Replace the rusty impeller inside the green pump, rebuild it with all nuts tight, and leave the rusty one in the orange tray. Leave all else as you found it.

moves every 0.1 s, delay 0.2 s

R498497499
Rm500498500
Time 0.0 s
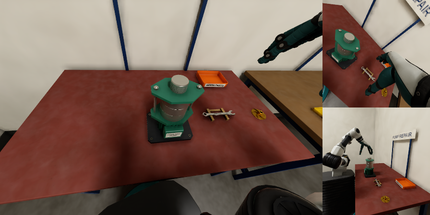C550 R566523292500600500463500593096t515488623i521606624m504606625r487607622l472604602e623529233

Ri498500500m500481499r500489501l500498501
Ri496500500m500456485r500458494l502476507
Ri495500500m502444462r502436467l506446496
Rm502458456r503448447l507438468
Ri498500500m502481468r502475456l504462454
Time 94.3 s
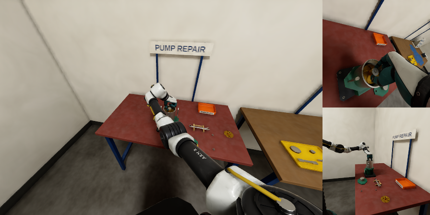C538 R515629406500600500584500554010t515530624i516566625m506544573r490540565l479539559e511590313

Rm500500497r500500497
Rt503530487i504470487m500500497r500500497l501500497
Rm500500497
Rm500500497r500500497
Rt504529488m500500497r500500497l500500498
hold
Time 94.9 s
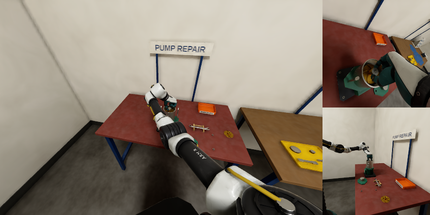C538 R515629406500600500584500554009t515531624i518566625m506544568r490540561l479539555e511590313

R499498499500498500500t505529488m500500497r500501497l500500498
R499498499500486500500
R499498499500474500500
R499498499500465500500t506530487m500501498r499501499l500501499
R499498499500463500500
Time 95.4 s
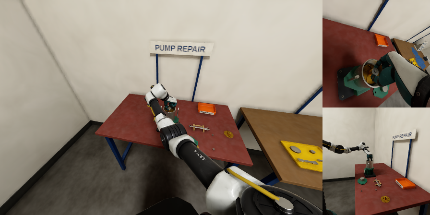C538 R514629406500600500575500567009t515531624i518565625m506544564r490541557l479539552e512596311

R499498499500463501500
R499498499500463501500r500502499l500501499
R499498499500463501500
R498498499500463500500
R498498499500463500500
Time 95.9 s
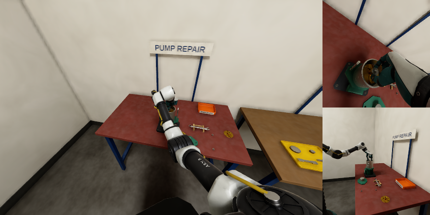C538 R514629406500600500523500597009t515531624i518565625m506545563r490543556l478541551e521606307

R498498499500466501500
R498498499500477501500
hold
hold
hold
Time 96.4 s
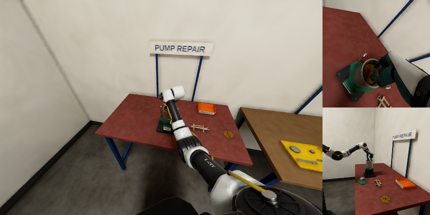C538 R514629406501600500479500598009t516531624i518565625m506545563r490543556l478541551e529607308

R498493498t503516495i501485495
R499488497t501500500i500499500
R502487494t500498500i500502500
R506487490t500496500i500503500
R510494487500500500500t500487500i500511500m500499503r500499502l500499501
R512498487t499477500i499522500m500499507r500500504l501497503
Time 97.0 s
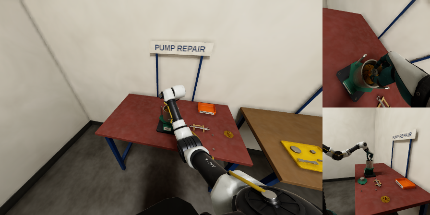C539 R515626404500600500479500598011t516529624i518567625m506545563r490543556l478541551e530608307

R512499488i498517500m500498507r500499503l501498505
R511499488m500500506r500498506
R510498488t500496500m500500505r500498505
R508498488l500500502
R505498492r500500502l500500502
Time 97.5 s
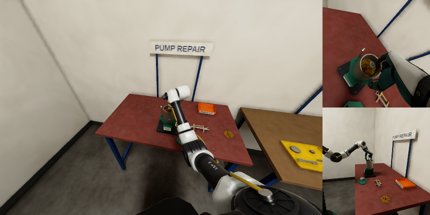C538 R520625399500600500479500598044t515507624i516587626m506543571r490541562l479539556e536612304

R502499496m500500501r500500502
R500502499r500500502l501500502
R500506499
R500508499l500500502
R499507498
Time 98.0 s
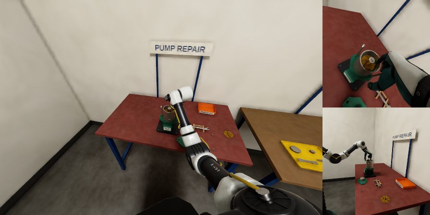C538 R523626397500600500479500598044t515506624i516587625m506543574r490540566l479539558e538613303

R499503498
R499500498
hold
hold
R493498498
R488498497
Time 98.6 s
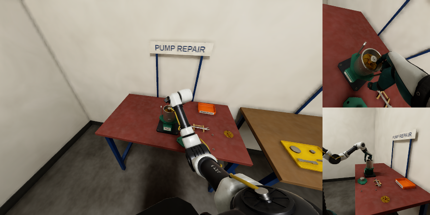C538 R523629397500600500479500598044t515506624i516587625m506543574r490540566l478539560e539614302

R486498500
R487498504
R485498504
R483498502
R482497496i504498501
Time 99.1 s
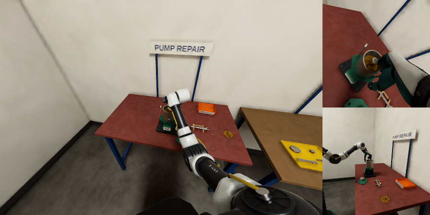C538 R519629398500600500480500598044t515506624i512588625m506543574r490540566l478539560e533613303

R484498492i505495501
R490498487i504492501
R497498486i502492500
R503498487i500494500
R506499490
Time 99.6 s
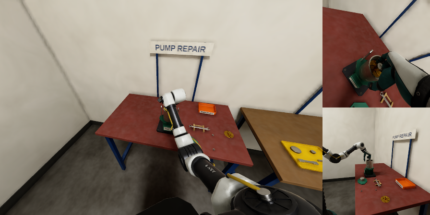C538 R513629396500600500479500598045t515506624i517588626m506543574r490540566l478539560e531615301

R509499493
R511498496
R513498500i498499500
R514499504i497502500
R511499509i497505500
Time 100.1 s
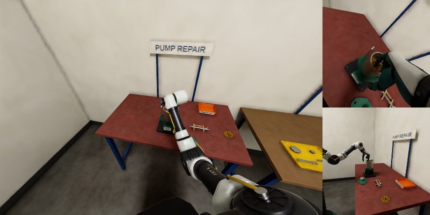C538 R516629393500600500478500597042t515506624i519582626m506543574r490540566l478539560e535617300

R506499512i496510500
R499499513i496514500
R493500512i495517499
R486500510i496520499
R482500506i499519498
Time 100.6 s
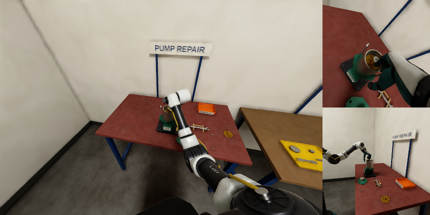C538 R520628397500600500479500598038t515506624i514576626m506543574r490540566l478539560e535614303

R479499499i500513498
R483497493i502503499
R491497489i502495501
R498497488i503491502
R502498488i502491501
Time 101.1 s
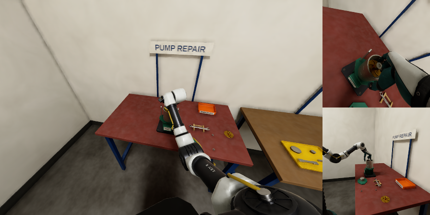C538 R514629397500600500479500598049t515506624i513597624m506543574r490540566l478539560e531614302

R505499489i501490501
R509499491i499489501
R513498494i498490501
R516498499i498490501
R517499504i497493500
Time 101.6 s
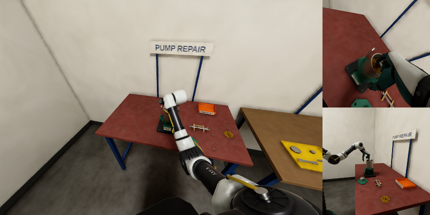C538 R515628393499600500478500597046t515506624i518590625m506543574r490540566l478539560e534616299

R513500509
R506500512i496505499
R498499512i496509500
R492499511i496513500
R487499509i498516500
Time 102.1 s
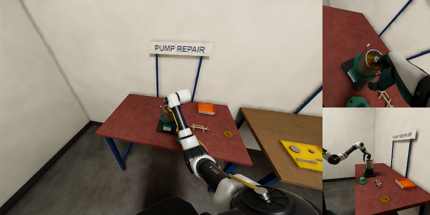C538 R520628396500600500478500598038t515506624i515574625m506543574r490540566l478539560e536614303

R482499505i499518499
R479499501i500519499
R476499496i501516498
R481498490i503504500
R493498487i503498501
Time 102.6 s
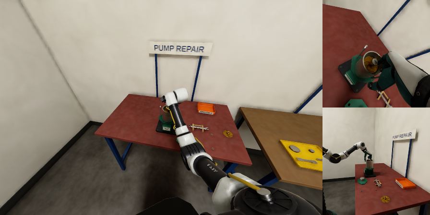C538 R515628398500600500480500598048t515506624i511596624m506543574r490540566l478539560e529613303

R503497487i502493501
R509498489i501491501
R511499492i500492501
R512499496i498491501
R514499500i497491501
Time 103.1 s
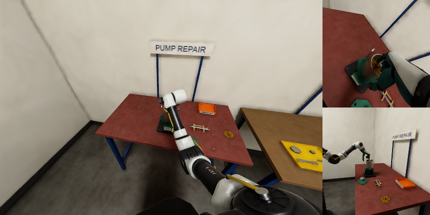C538 R514628394499600500478500598048t515506624i518594625m506543574r490540566l478539560e533616300

R516499504i496491500
R515500509i494495500
R512501512
Ri495509500
R499500505i495512499
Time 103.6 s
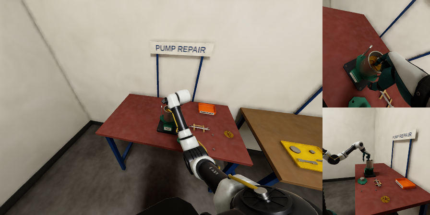C538 R520628395500600500477500597038t515506624i517575626m506543574r490540566l478539560e537615302

Ri496513499
Ri498512499
Ri499511499
Ri500507499
Ri501505499
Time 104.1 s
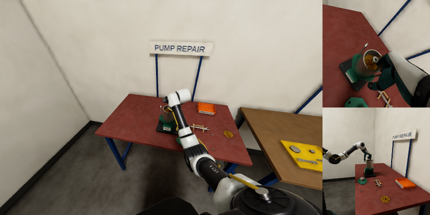C538 R520628396500600500479500598044t515506624i512587625m506543574r490540566l478539560e536614302

Ri502503500
Rt500504500i503498500
R500497496t500512500i503486501
R506497493i503498501
R504493496t500510500
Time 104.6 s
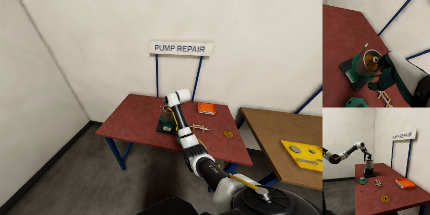C538 R520628396500600500479500598044t515508624i512590624m506543574r490540566l478539560e536615302

R498487503t500499500i502497500
R493487509500503500500t500506499i501485499m500500498r500500498l501500498
R491492509500508500500t501517496i502474497m500500497r500500497l501500497
R492498507500511500500t503532491i504466492m500500497r500500497
R494498506501513500500t503530491i504471491m500500497r500500497l501500497
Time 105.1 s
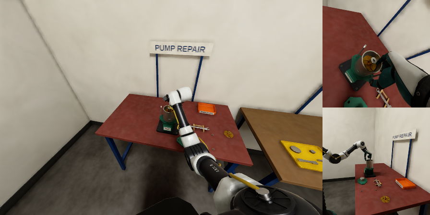C538 R520625398500600500481500598026t515520624i515577625m506543573r490540565l479539559e535612304

R496498505501513500500t499488503i498510503m500500502r500500502l500500502
R496497504500513500500m500500504r500500502l500500502
R496498503500512499500i497517505
R495499503500513499500i498512502r500500502l500500501
R495500504500513500500i499508501l500500501
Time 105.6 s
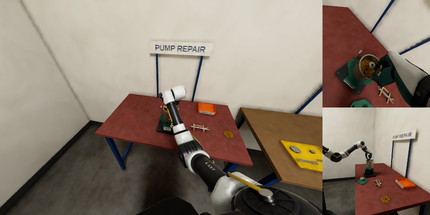C538 R518625401499600500502500600013t515526624i516565625m507543574r490540565l479539559e528610305

R495500504500513500500i499507500
R495500504500513500500i499507500
R495499504500513499500i500501500
R495498503501512500500i500498500
R496498503501512500500
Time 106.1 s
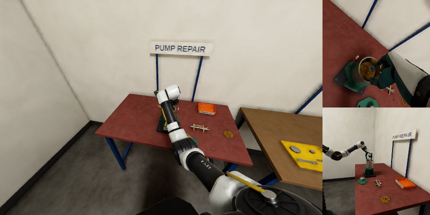C538 R516625403500600500524500597023t515521624i515575625m507543575r490540566l479539560e522607306

R496500503500512500500i500498500
R496502503500512499500
R497504502500509499500i500499500
R498506501500506500500
hold
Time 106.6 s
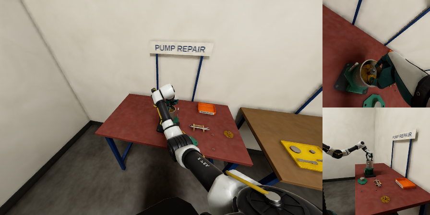C538 R515626405500600500543500590022t515521624i515573625m507543575r490540566l479539560e517603308

R499500499
R499498498
hold
hold
Rt500509500i500495500
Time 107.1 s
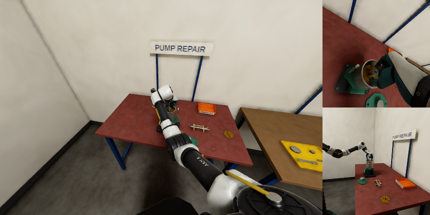C538 R514628406500600500546500589021t515521624i515572625m507543575r490540566l479539560e517603308

Rt500510500
Rt500504500i500495500
Rt500503500i500495500
Rt500499500i500499500
Rt500504499i501495499m500500499r500500499l500500499
Rt500507498i501492498m500500497r500500497l501500497
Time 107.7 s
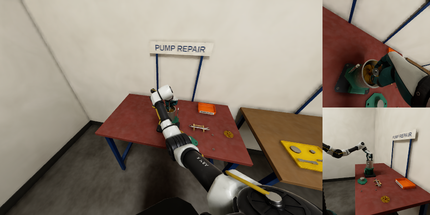C538 R514628406500600500546500589012t515528624i515567626m507543574r490540566l479539559e517603308

Rt500508498
Rt501508498i501492498m500500497r500500497l501501497
Ri501491498m500500497r500500497l501501497
Rt500508498m500500497r500500497
Rm500500497r500500497l500500498
Rt500509498m500500497r500500497l500500498
Ri501490498m500500497l500500498
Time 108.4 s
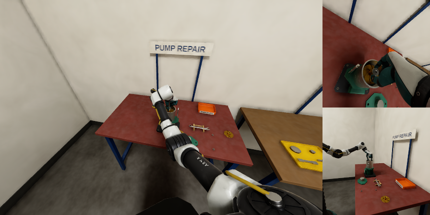C538 R514628406500600500546500589011t515529624i515566625m507544569r491540561l480540554e517603308

Rm500500497r500501497l500501498
Rt500510498i501490497m500500497
Ri501489497
Rm500501498r499501499l500501499
Ri502489497
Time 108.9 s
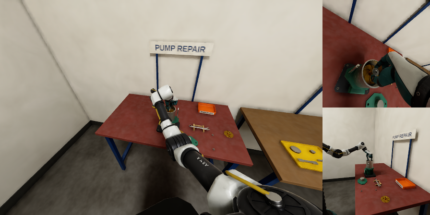C538 R514628406500600500546500589010t515530624i515566625m507544564r490541557l479541551e517603308

Rt501511497r499501499
Rr500502499
R500498498500495500500i502488497
R500498498500483500500t500512497
R500498498500471500500
R500498499501465500500t500512496i501487496
R500498499500463500500t500513496i501486496
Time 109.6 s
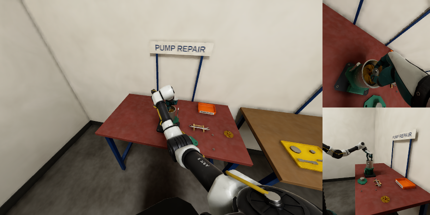C538 R514628406500600499528501596010t516530624i516566625m507545563r490543556l478541551e521605307

R500498499500463500500
R500498499500464500500
R500498499500463501500
R500498499500463501500
R500498499500463501500
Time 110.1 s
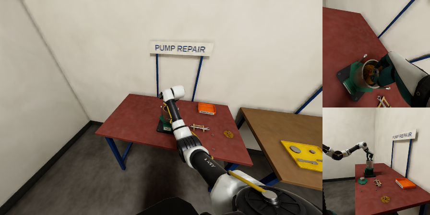C538 R514628406501600500468500595010t516530624i515565625m507545563r490543556l478541551e531606309

R499498500500466500500
R499497500500471501500
R499497499500476501500
R499496499500478501500
R499496499500479500500
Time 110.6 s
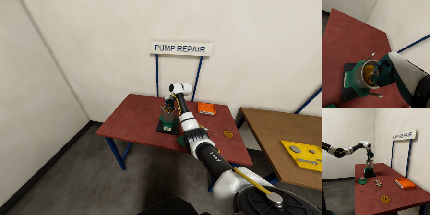C538 R514628406500600500425500566011t517529624i515565625m507545563r490543556l478541551e537598315

R499495499500479500500
R499494499500482500500
R499492500
R499490500501496501500
R499498498500500500500t497515496i502489497
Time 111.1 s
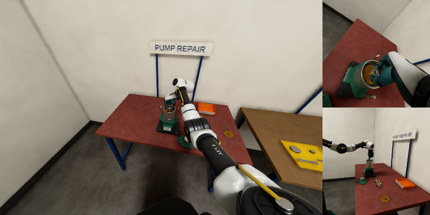C538 R514627405500600499409501540011t517529624i515564625m507545563r490543556l478541551e536588320

hold
hold
hold
hold
hold
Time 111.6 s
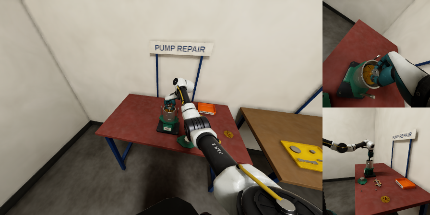C538 R514628405500600499408501540011t515529624i516564625m507545563r490543556l478541551e536588320

R499497500501500500500t499511497i501492498
Rt500504499i501497499
Rt500499500i500501500
Rt500497500i500503500
Rt499496500i499505500
Rt499494499i500507500m500499505r500498504l500500503
Ri500504500m500499506l500499503
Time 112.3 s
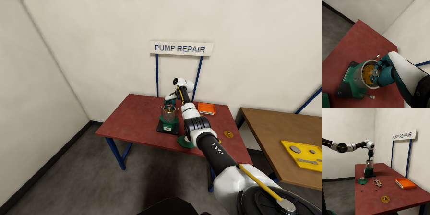C538 R514627406500600500408500540015t516525625i516567625m507545563r490543556l478541551e536588320

Rt500498500i500502500m499500507r500498507l501498506
Rm499500506r500500504l500499504
R499495498500502500500t500501500m500500505r500500504l500500503
R499492498500505501500m500500502l500500502
R499492498500509500500m500500502r500500502
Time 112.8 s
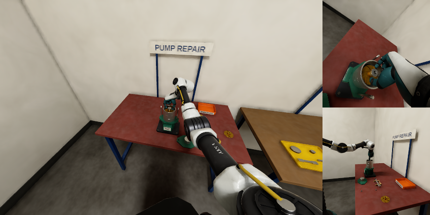C538 R514627406500600500409500540022t515521624i515572625m506544571r490541563l478540557e536588320

R500495497500511500500r500500502
R499497498500513500500l500500501
R500498498500513500500r500499501
R499497499500513500500
R499497498500513500500l501499501
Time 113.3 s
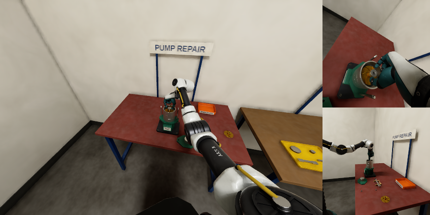C538 R514625406500600500416500555021t515522624i515572625m506543574r490541566l478540559e537594317

R499497498500513500500
R499498498501513500500
R500498498501513500500
R499498498500512500500
R500498499500513499500
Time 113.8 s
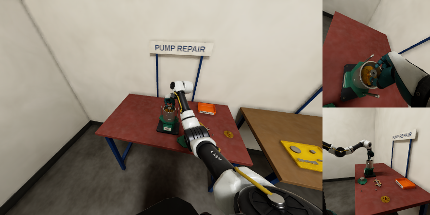C538 R514625406500600500430499572021t515522624i515572625m506543574r490540566l479539560e536600313

R499498499500513499500
R499499499500513500500
R499499498500512500500
R500499498500513500500
R500498498500513499500
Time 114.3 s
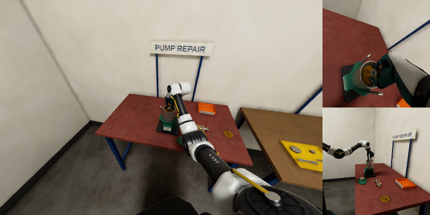C538 R514625406499600500448500585021t515522624i515572625m506543574r490540566l479539560e534603311

R499498499500513500500
R499498499501513500500
R499499498501513500500
R500499498500513499500
R499499498500513499500
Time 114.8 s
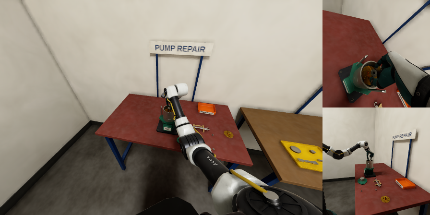C538 R514625406499600500468500595021t515522624i515572625m506543574r490540566l479539560e531606309

R499498499500513500500
R499499499500513500500
R499499499500512500500
R499499498500512499500
R500498498500513500500
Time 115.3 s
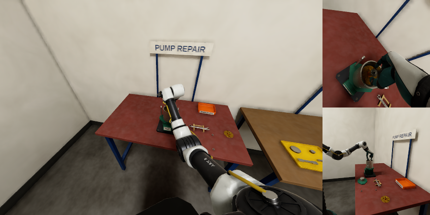C538 R514626406500600500489500599021t515522624i515572625m506543574r490540566l479539560e527606308

R499498498500513500500
R499498499501513500500
R499499499501513499500
R500499499500513499500
R499499498500513500500
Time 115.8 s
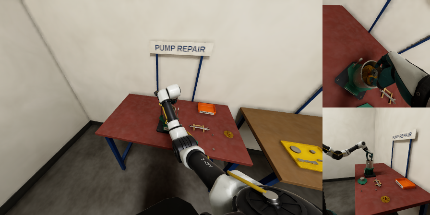C538 R514626406500600500510500599021t515522624i515572625m506543574r490540566l479539560e523606307

R500499498500513500500
R500498498500513500500
R499498499500513500500
R499498499500513500500
R499499498500513499500
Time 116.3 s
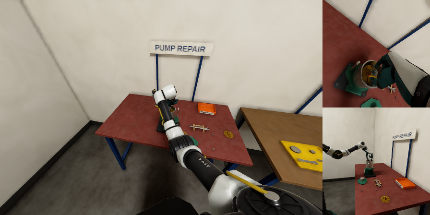C538 R514626406500600500532500595021t515522624i515572625m506543574r490540566l479539560e519604308

R500499498500513499500
R499499498500513500500
R499499499500512500500
R499499499500512500500
R500498499501513500500
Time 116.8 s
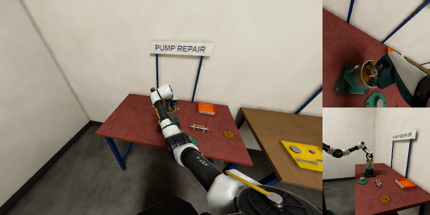C538 R514626406500600500552500586021t515522624i515572625m506543574r490540566l479539560e516601309

R500498498501513500500
R500499498500513499500
R499499498500513499500
R499498499500513500500
R499499498500513500500
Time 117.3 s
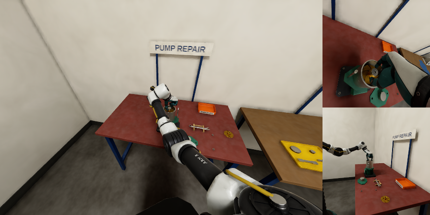C538 R515627406500600500569500573021t515522624i515572625m506543574r490540566l479539560e513597311

R500499499500512500500
R499499498500511500500
R500499498500509500500
R499499498500507500500
hold
